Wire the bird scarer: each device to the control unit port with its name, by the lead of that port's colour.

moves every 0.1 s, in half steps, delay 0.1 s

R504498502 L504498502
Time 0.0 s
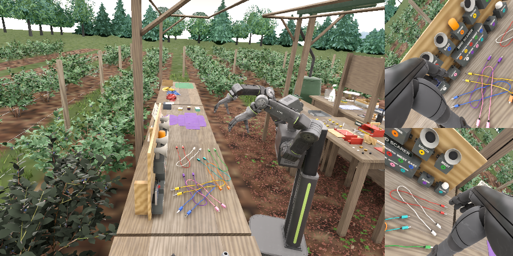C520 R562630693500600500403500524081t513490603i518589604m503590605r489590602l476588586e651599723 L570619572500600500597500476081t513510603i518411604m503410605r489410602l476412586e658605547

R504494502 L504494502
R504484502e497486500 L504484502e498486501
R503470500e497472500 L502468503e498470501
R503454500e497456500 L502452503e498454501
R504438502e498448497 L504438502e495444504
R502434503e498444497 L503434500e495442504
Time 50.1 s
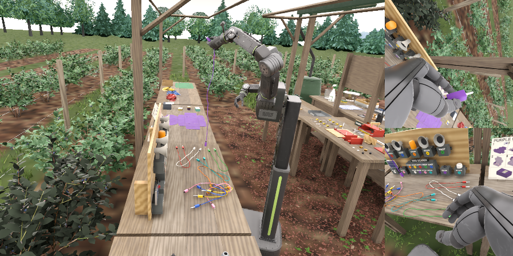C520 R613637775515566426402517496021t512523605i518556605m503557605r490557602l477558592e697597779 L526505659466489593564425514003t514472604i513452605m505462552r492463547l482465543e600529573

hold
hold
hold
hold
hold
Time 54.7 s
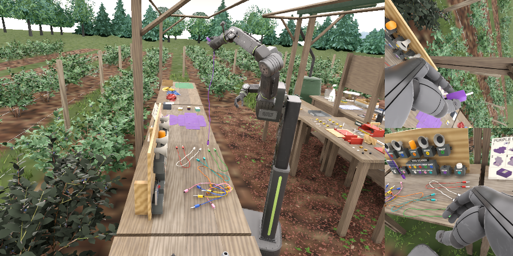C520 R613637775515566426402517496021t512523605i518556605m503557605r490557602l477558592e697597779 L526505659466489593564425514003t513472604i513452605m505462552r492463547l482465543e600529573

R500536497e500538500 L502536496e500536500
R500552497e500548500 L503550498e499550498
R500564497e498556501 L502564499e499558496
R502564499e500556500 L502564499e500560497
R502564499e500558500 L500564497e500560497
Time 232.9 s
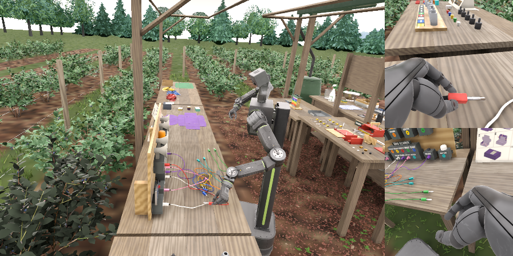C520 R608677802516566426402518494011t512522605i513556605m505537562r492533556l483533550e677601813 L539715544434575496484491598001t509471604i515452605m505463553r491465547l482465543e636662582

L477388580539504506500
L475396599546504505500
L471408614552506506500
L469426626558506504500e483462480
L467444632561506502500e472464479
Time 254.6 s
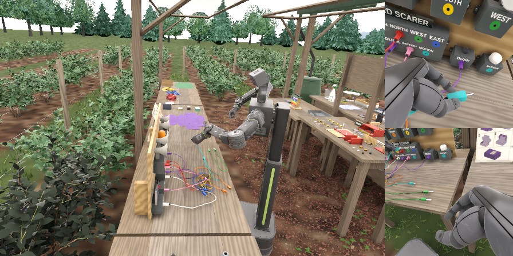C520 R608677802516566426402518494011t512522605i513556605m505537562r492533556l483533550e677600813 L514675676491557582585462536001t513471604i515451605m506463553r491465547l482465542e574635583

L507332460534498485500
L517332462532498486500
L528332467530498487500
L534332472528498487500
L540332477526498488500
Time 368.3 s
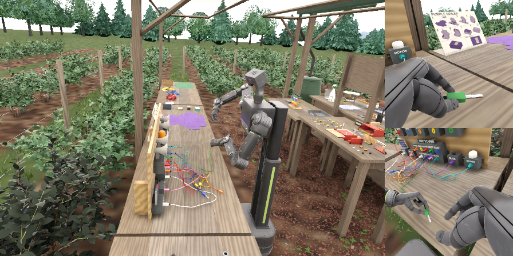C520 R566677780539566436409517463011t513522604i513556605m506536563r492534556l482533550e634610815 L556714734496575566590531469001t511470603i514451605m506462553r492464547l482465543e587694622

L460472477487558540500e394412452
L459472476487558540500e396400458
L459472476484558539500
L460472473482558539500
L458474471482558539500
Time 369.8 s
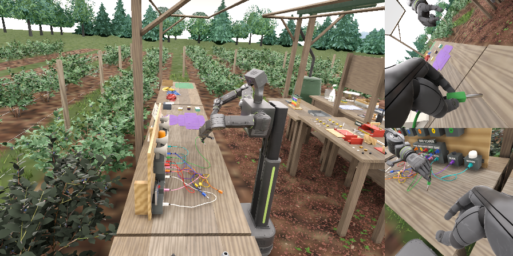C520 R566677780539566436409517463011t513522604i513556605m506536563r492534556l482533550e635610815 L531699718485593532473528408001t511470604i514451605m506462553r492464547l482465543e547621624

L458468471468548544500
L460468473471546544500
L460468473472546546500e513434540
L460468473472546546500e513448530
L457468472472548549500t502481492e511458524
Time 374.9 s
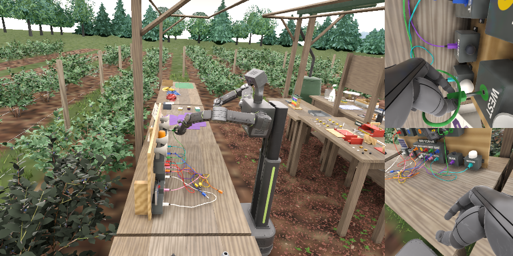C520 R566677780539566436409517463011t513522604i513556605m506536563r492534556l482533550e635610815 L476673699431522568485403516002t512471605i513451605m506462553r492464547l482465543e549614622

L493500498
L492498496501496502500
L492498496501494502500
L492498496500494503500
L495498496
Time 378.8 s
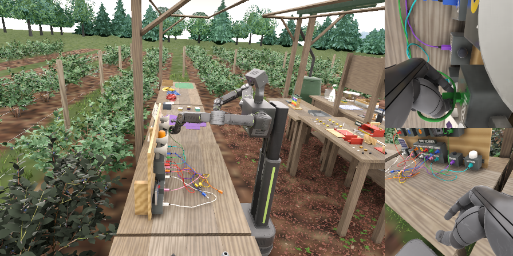C520 R566677780539566436409517463011t513522604i513556605m506536563r492534556l482533550e634610815 L466673698430530565473405515000t505467602i513450606m506462553r492463547l482465543e547621628

Lt508499500i501506497m499501506r500501503l500501503
Lt507509502i500495500r500502504l500501504
Lt507509502i499493500m499501507r500502506
Lt506510501i499494500m500500505
L505498496t502505501i499496500r500501504l500500501
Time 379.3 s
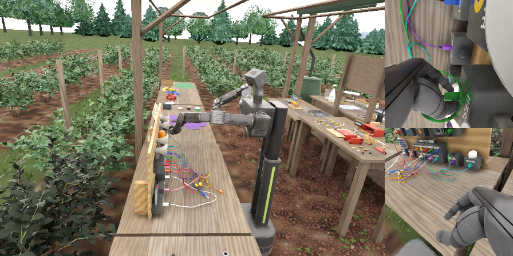C520 R566677780539566436409517463011t513522604i513556605m506536563r492534556l482533550e635610815 L467673699430529565474405515010t513476604i513444605m505464561r492466553l482466547e547620627

Lt500502500i499499500l501501503
hold
L510498493i500501500
L517494490
L530490483
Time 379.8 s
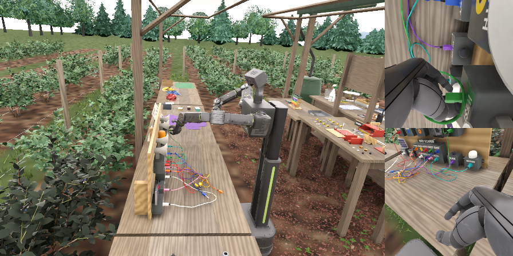C520 R566677780539566436409517463011t513522604i513556605m506536563r492534556l482533550e635610815 L468673698430529565474405515012t513478604i513443605m505464562r492467555l482467550e547619626

L539488478
L550484470
L558482464t499500500e519458448
L564480459e524452445
L567480460
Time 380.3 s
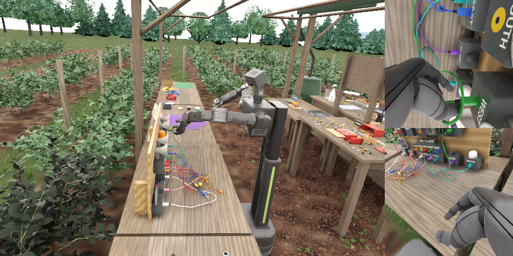C520 R566677780539566435409517463011t513522604i513556605m506536563r492534556l482533550e635610815 L478670692429529565474405515012t512478604i513444605m505464562r492467555l482467550e550612617

L561482464
L550486470
L534490479t501500500
hold
hold
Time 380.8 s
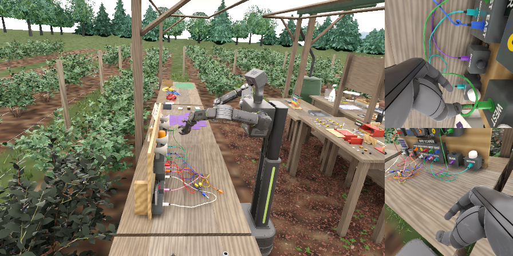C520 R566677780539566436409517463011t513522604i513556605m506536563r492534556l482533550e635610815 L486668687430529565474405515011t513478604i513444605m505464562r492467555l482467550e554606609

hold
hold
hold
hold
R493508480498502504500 L509506476498508507500
R482520459493506508500 L520516453495518514500
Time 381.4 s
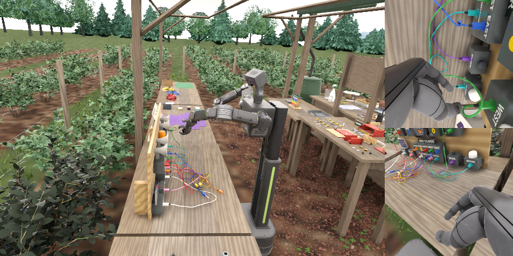C520 R566677780538566435409517463011t513522604i513556605m506536563r492534556l482533550e634610815 L486668687430529565475405515011t513478604i513444605m505464562r492467555l482467550e554606608

R467536432490508513500 L532528423494530525500
R457546410486512515500 L544536402490538533500
R446554388486514518500 L559544383488542541500e567546380
R441558374484518519500 L572548373483544548500e585556371
R438560364487518520500 L584550369482542553500e604566369
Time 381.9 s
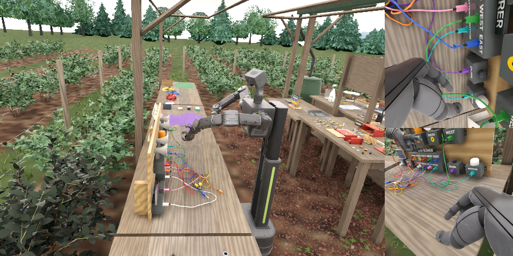C520 R556686762527563427405505469011t513522604i513556605m506536563r492534556l482533550e626618818 L495674668442520579501403525011t513478604i513444605m505464562r492467555l482467550e565612589

R436558358489520518500 L593550370479540556500e622578376
R436554355492520516500e434558502 L599546375476538558500e642584383
R435550351497518512500 L605542376473536558500
R437544350502516509500 L609536378470534557500
R439540348506514505500 L611532381468530557500e678554437
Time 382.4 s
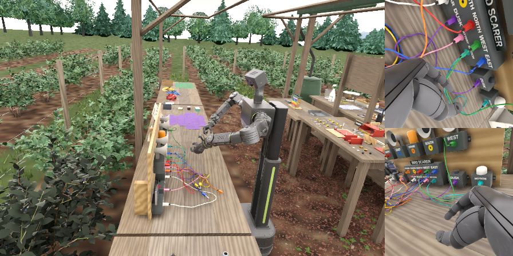C520 R542697734512560421402493480011t513522604i513556605m506536563r492534556l482533550e606635817 L514683644458514589544417534011t513478604i513444605m505464562r492467555l482467550e592627566

R446528358510514503500e392598453 L605524393468528551500e669536455
R451518369513512500500e399586446 L598516404469526546500
R461510384512510499500e408570444 L588508417472522536500
R470506410512508499500e426550451 L569504438478518527500
R479502436509506498500e444534462 L552500456483514520500
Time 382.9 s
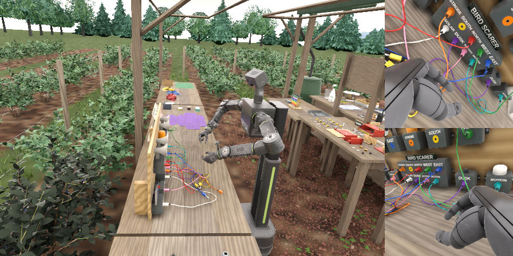C520 R533701709506566425401494487011t513522604i513556605m506536563r492534556l482533550e587651808 L533687625468521592571441539011t513478604i513444605m505464562r492467555l482467550e621631560

R485500456507504500500 L540498467485512516500
R488500464506502498500e465514474 L536498471485510514500e546492501
R489498466506502498500e477510482 L534498472487510512500e550504503
R489500466506502498500e465516476 L534498472488512511500e559520506
R489496466506502498500 L535494474491514512500
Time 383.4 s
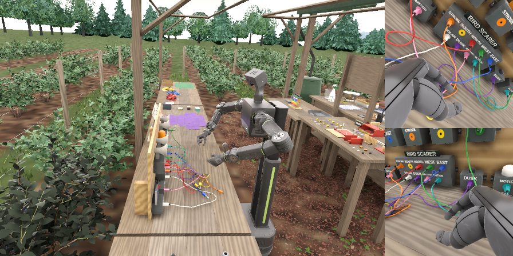C520 R530702701506569428401496489011t513522604i513556605m506536563r492534556l482533550e579655802 L540688619471529591578452540011t513478604i513444605m505464562r492467555l482467550e632630560

R488498457508502497500 L552488463485520516500
R484498445510502497500 L580480443473528520500
R483496440510502497500 L605470423461538524500e654540552
R486494448510502497500 L624462415452544523500e649538565
R491496464 L623456417450546520500
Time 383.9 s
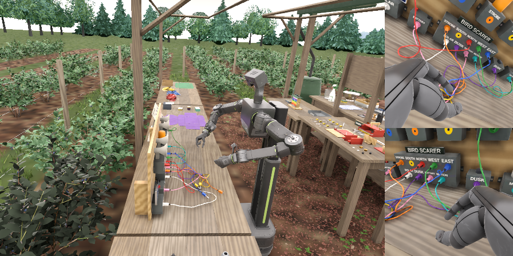C520 R526701691506573432401499490011t513522604i513556605m506536563r492534556l482533550e570657794 L556684607483543589590470531011t513478604i513444605m505464562r492467555l482467550e655635567

L612456426452544513500
L590460440459538508500e565508544
L568466457468530504500e542518533
L546476471478522501500e524524522
Le511520512
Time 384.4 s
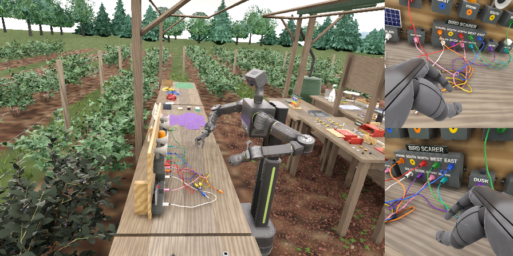C520 R526701689506574433400500490011t513522604i513556605m506536563r492534556l482533550e568657792 L573677595500564577597482515011t513478604i513444605m505464562r492467555l482467550e669639576

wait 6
R504498502 L502498503
hold
R502498503 L501498504
hold
L502498503
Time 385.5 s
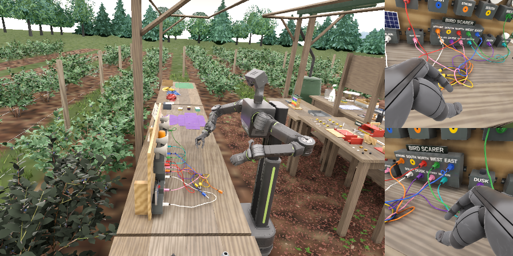C520 R526701689506574433400500490011t513522604i513556605m506536563r492534556l482533550e568657792 L574677594502565576598482513011t513478604i513444605m505464562r492467555l482467550e670640577

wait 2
B500501500
B500507500
B500517500
B500529500
L503502490500500500500 B500540500
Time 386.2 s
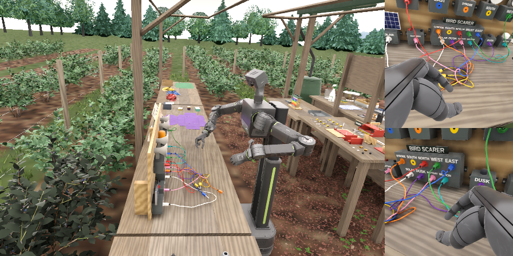C520 R526701685506574433400500490011t513522604i513556605m506536563r492534556l482533550e568657785 L575676591502566575598482513011t513478604i513444605m505464562r492467555l482467550e670640570

B501549501
B501555501
B501559501
B500560500
B500559500
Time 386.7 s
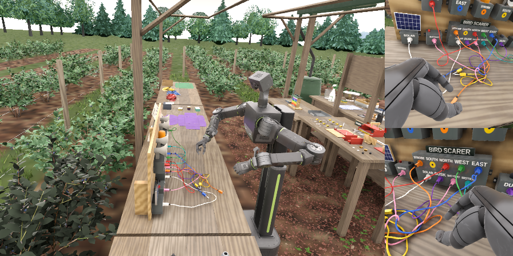C520 R527701653506574433401500490011t513522604i513556605m506536563r492534556l482533550e569657756 L576677558502566575598482513011t513478604i513444605m505464562r492467555l482467550e671640541

B500555501
B501550501
B501542500
L500498507 B500532500
B500520500
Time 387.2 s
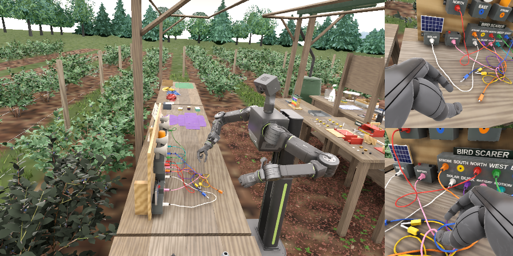C520 R528701629506575434401500490011t513522604i513556605m506536563r492534556l482533550e570657731 L577677534502566575598482513011t513478604i513444605m505464562r492467555l482467550e672640516

B500509500
hold
hold
hold
hold
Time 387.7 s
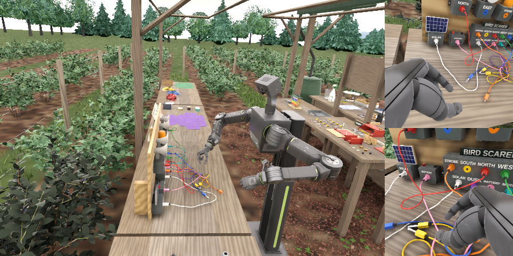C520 R528701626506574433401500490011t513522604i513556605m506536563r492534556l482533550e570657729 L577676532502566575597482513011t513478604i513444605m505464562r492467555l482467550e672640514

hold
hold
hold
hold
R498504487t500502500i500497500
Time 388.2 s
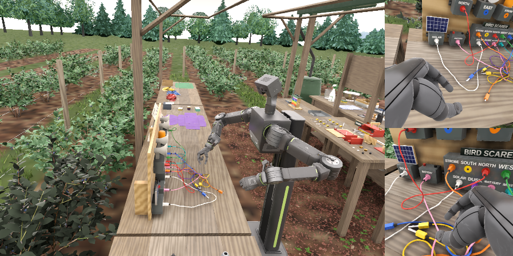C520 R528701626506574433401500490011t513522604i513556605m506536563r492534556l482533550e570657729 L577677531502566575597482513011t513478604i513444605m505464562r492467555l482467550e672640514

R493512468500502500500t501507498i501493498m500500498r500500499l500500499
R490526447500504500500t500503499i500497499m499500500
R488540434500506500500t500499500i500501500l500501500
R488558437500508500500i499504501m500500501l500500501
R489570446500508500500e492556436
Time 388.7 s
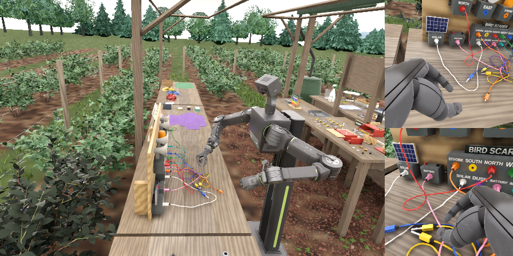C520 R526705617505574433400500492007t513525604i513553605m505536562r492534555l482533550e566664720 L577677531502566575597482513011t513478604i513444605m505464562r492467555l482467550e672640514

R494572462500508500500r500500501e502550449
R498566477e507542462
R500552490e512534476
R502538496500504500500e509524486
R502522499
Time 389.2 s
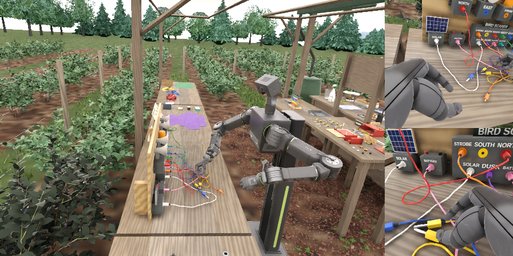C520 R524718611503574433400500496010t513523604i513555605m506536563r492534556l482533551e567672712 L577677531502566575597482513011t513478604i513444605m505464562r492467555l482467550e672640514

hold
hold
hold
hold
R501500494500500493500
R500502487500500483500
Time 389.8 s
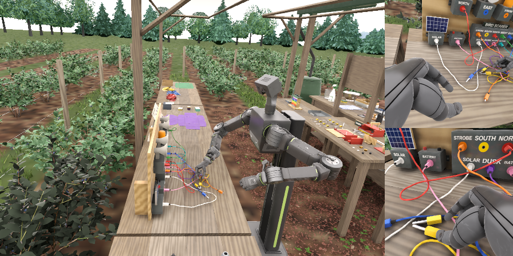C520 R524720611502574433400501497010t513523604i513555605m506536563r492534556l482533551e567673711 L577677531502566575597482513011t513478604i513444605m505464562r492467555l482467550e672640514

R500514480501500472500
R500528477502502466500
R500536480501502472500
R500538487l500500499
R502532493
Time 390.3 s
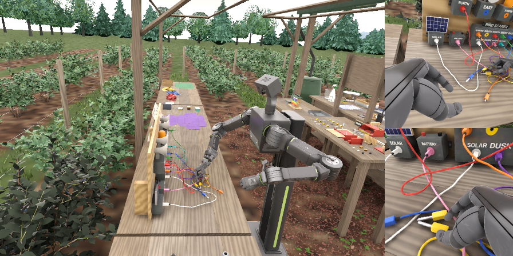C520 R524725606515573434402518498010t513523604i513555605m506536563r492534556l482533551e563671706 L577677531502566575597482513011t513478604i513444605m505464562r492467555l482467550e672640514

R503524498
R503514500
hold
Rl501500500
Rt500502500i500498500
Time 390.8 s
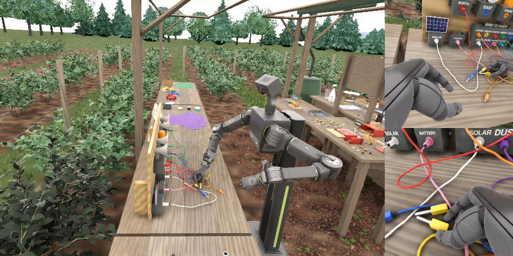C520 R524729606516573434402520498010t513523604i513555605m506536563r492534556l482533550e564673705 L577677531502566575598482513011t513478604i513444605m505464562r492467555l482467550e672640514

Rt500504500i500496500
R503502500
Rt500504500i500496500
Rt499504500i500496500
Rt500499500i500499500
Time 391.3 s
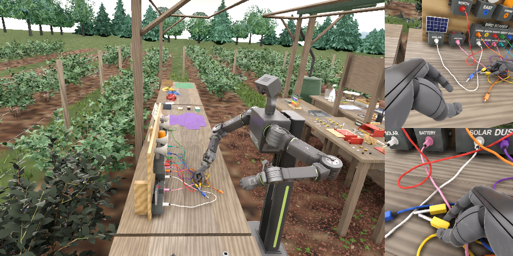C520 R524729606516573434402520498004t513527605i513551605m506536563r492534556l483533550e564673705 L577677531502566575598482513011t513478604i513444605m505464562r492467555l482467550e672640514

Rt500508498i501492498m500500499r500500499
Rt502517494i503484494m500500497r500500497l500500498
Rt502522492i504479491
Rm500500497
Rm500500497r500500498l500500498
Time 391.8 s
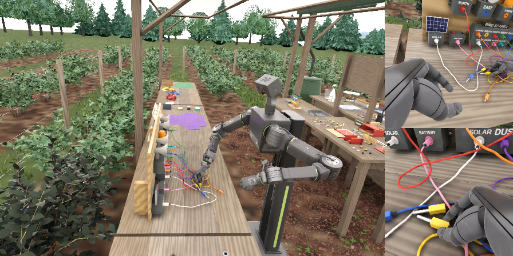C520 R524729606516573434402520498002t513528604i513548605m506536559r492533553l482533548e564673705 L577677531502566575597482513011t513478604i513444605m505464562r492467555l482467550e672640514

Rr500500498
Rt502521492m500500497r500500498l501500498
hold
Rm500500497r500500498l500501498
R503498500
R503484500e495490504
R501466502497502500500m500501498r500501498l500500498e493484508
R502442503493508498500t502518493i503483493e493480518
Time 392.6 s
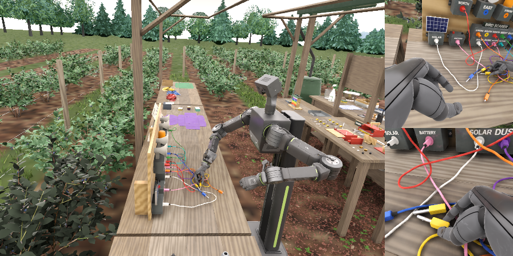C520 R525728606516573434402520498002t513528604i513548605m506537555r492533550l482534545e563672705 L577677531502566575597482513011t513478604i513444605m505464562r492467555l482467550e672640514

R503424508487514492500t501512496i502489496r500501498l500501498e498480527
R506412511478522484500t501510497i502491497e505484534
R505406516470528477500t501511497i502489496m500500499r500501499e513490538
R503410520464536472500e519496538
R498420524462542469500t502513496i502487495
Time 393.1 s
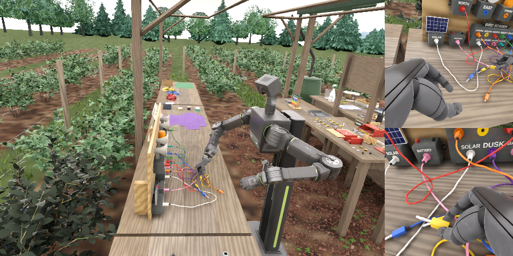C520 R525712607513563424405529507003t512528604i514549605m506538553r492535548l482535543e564669711 L577677531502566575598482513011t513478604i513444605m505464562r492467555l482467550e672640514

R489436526460546467500t502515495i502485494r499501499
R482450526461548464500t502517494i502483493
R472468526462548463500t503519493i503481492
R466482525464548462500t503521492i504479491
R458494524464550462500
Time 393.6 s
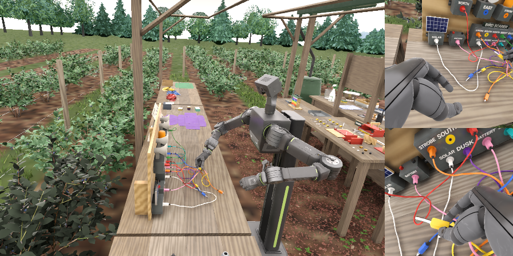C520 R521701611499539408420554524002t511529604i513549605m506538552r491536547l482535543e569672715 L577677531502566575597482513011t513478604i513444605m505464562r492467555l482467550e672640514

R454502522466550461500
R450508520467550462500e523540478
R449512518467550462500e531552464
R444516519467550462500e537562450
R442518519468552461500e540566437
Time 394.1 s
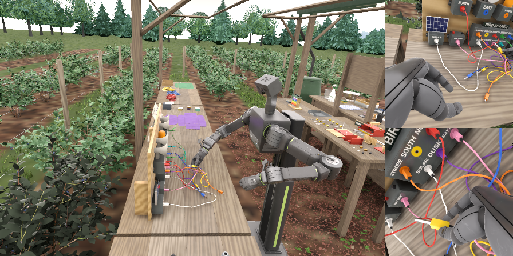C520 R511701615475521405447579531001t511529604i514549606m506538552r491536547l482535543e575681711 L577677531502566575597482513011t513478604i513444605m505464562r492467555l482467550e672640514

R434520519468552461500e536564425
R430520520468552461500e529558413
R428520517469548466500e522548406
R429518516472542469500e508530411
R431514512478534474500
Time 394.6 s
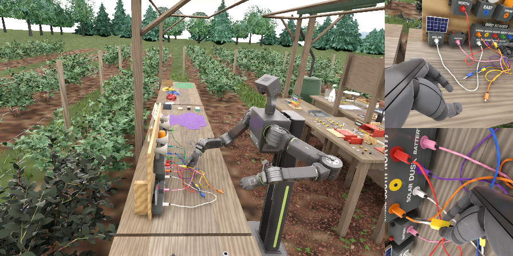C520 R494705618446511416483596524001t511529604i514549606m506538552r491536547l482535543e580691695 L577677531502566575597482513011t513478604i513444605m505464562r492467555l482467550e672640514

R436508508483528480500
R445502504490520487500t505520492
R458500501
R473498500498506497500t505517493i503482492
R483498500t502512496i502487495
